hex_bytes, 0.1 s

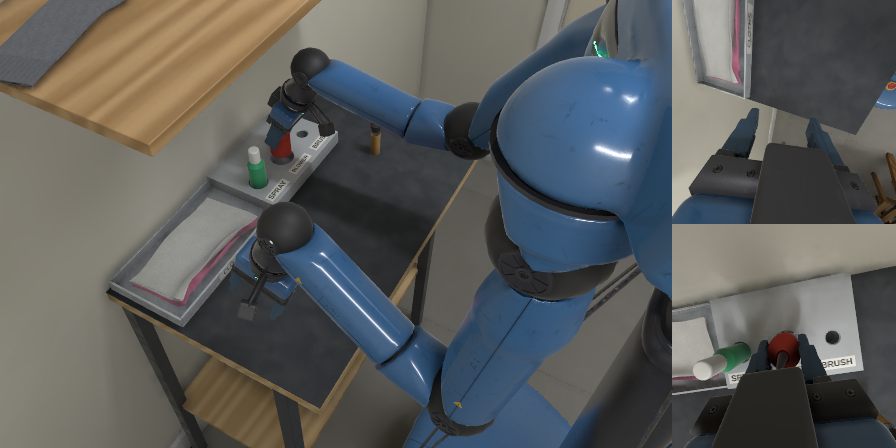R -143 919 1034, -36 91 21, 50 0 87, 40. L -147 864 584, -29 94 17, 82 33 -47, 69. Base. Camera 1794, -2 76 65, 100 2 0

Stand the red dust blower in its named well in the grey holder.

7CE7FF86780080080098880080080080080080044A800800800
